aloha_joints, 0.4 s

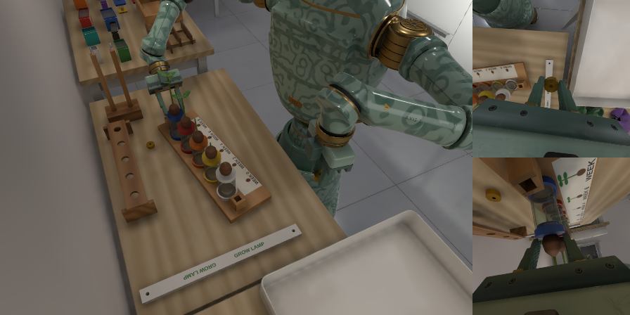R joints 72 70 -83 104 142 -44 -60, 494 -225 135, 25 79 -56, -95 30 0, 46. L joints 103 63 -80 113 141 -126 67, 450 308 261, 0 0 -100, 46 89 0, 27. Torso joints 279. Base. Camera 869 508 821, -43 -49 -76, -75 67 -1
[1.795, 1.102, -1.398, 1.971, 2.455, -2.198, 1.176, 0.25, 1.258, 1.223, -1.449, 1.814, 2.483, -0.765, -1.047, 0.42, 0.279, 0.000, 0.000, 0.000]

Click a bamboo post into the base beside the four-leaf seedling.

[1.795, 1.102, -1.398, 1.970, 2.455, -2.198, 1.176, 0.17, 1.290, 1.335, -1.402, 1.835, 2.557, -0.902, -1.014, 0.38, 0.279, 0.000, 0.000, 0.000]
